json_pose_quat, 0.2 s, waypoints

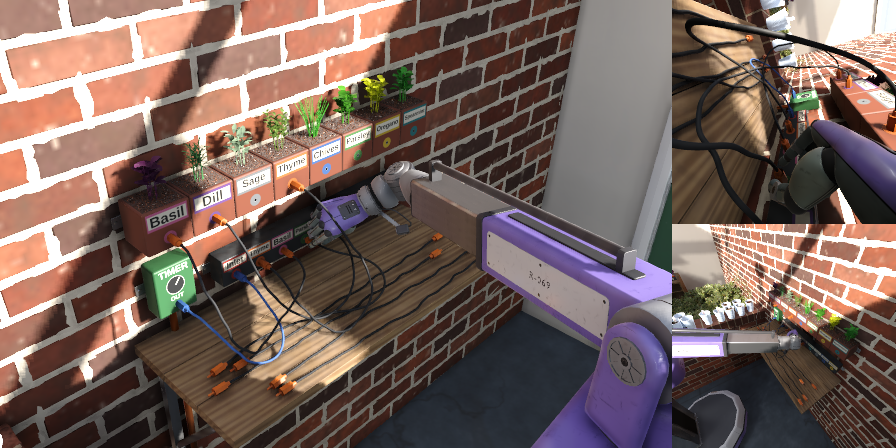R 799 -157 93, 62 6 -79, 12 98 17, 6, tips 15 29 122, 15 66 123, 6 36 87, -8 32 79, -18 32 70. Base. Camera -41 696 878, 58 -62 -53, -73 -68 0
{"arm": {"position": [0.799, -0.157, 0.093], "rotation": [0.322, 0.083, 0.941, 0.063], "gripper": 0.006, "thumb": [0.015, 0.029, 0.122], "index": [0.015, 0.066, 0.123], "middle": [0.006, 0.036, 0.087], "ring": [-0.008, 0.032, 0.079], "little": [-0.018, 0.032, 0.070]}, "base": [0.000, 0.000, 0.000]}

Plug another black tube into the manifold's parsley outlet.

{"arm": {"position": [0.795, -0.156, 0.094], "rotation": [0.321, 0.083, 0.941, 0.063], "middle": [0.006, 0.037, 0.087], "ring": [-0.008, 0.032, 0.078], "little": [-0.018, 0.033, 0.071]}}
